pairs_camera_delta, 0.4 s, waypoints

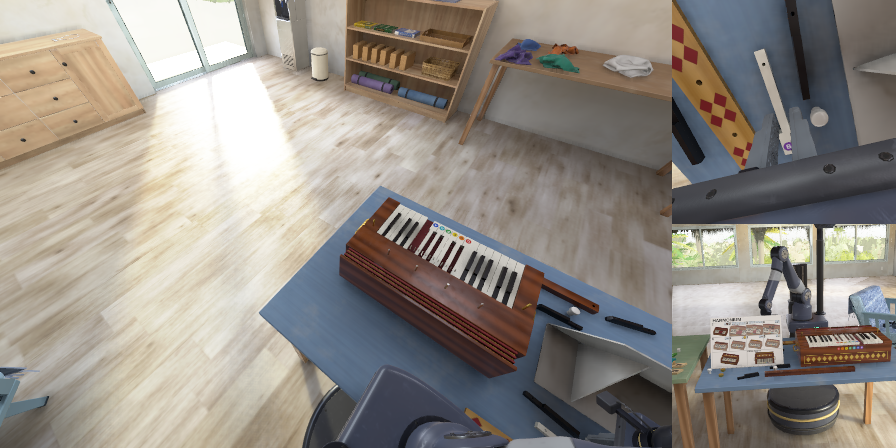R 548 469 512, 0 63 78, 65 -59 48, 15. Base. Camera 775, 0 -63 -78

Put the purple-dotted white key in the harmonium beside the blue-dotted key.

position x=-1 y=+2 z=+3 | base forward=+0 left=+0 turn_left=+0.0
